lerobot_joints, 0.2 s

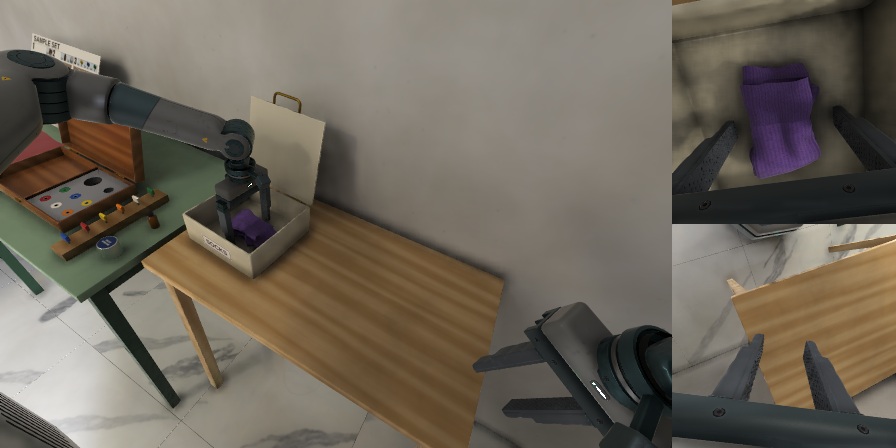R joints 112 73 -102 129 -76 73 -105, 475 -300 982, 14 32 -94, 33 88 35, 49. L joints 97 50 -113 101 -89 72 -39, 603 324 807, 0 0 -100, -100 -1 0, 118. Torso joints 637. Base. Camera 193 -191 1405, 64 38 -67, 57 -82 8
{"right_j1.pos": 112.0, "right_j2.pos": 72.9, "right_j3.pos": -102.4, "right_j4.pos": 128.5, "right_j5.pos": -75.7, "right_j6.pos": 72.8, "right_j7.pos": -104.8, "right_grip.pos": 39, "left_j1.pos": 96.5, "left_j2.pos": 49.8, "left_j3.pos": -112.9, "left_j4.pos": 100.7, "left_j5.pos": -89.3, "left_j6.pos": 71.6, "left_j7.pos": -39.2, "left_grip.pos": 93, "t1.pos": 636.6, "forward.pos": 0.0, "left.pos": 0.0, "turn_left.pos": 0.0}

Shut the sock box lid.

{"right_j1.pos": 112.0, "right_j2.pos": 72.9, "right_j3.pos": -102.4, "right_j4.pos": 128.6, "right_j5.pos": -75.7, "right_j6.pos": 72.8, "right_j7.pos": -104.8, "right_grip.pos": 39, "left_j1.pos": 98.2, "left_j2.pos": 50.1, "left_j3.pos": -112.2, "left_j4.pos": 101.3, "left_j5.pos": -88.1, "left_j6.pos": 73.3, "left_j7.pos": -39.3, "left_grip.pos": 93, "t1.pos": 636.7, "forward.pos": 0.1, "left.pos": -0.1, "turn_left.pos": 0.0}
